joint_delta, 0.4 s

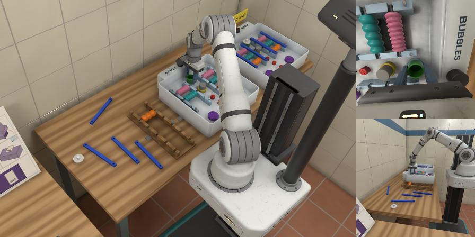R joints 120 56 82 0 42 56, -251 -546 60, 0 1 -100, 7 -100 -1, 41. Torso joints 553. Base. Camera 712 370 1255, -47 -47 -75, -76 65 7

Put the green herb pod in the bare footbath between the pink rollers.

R501499505505492490515 B500500500
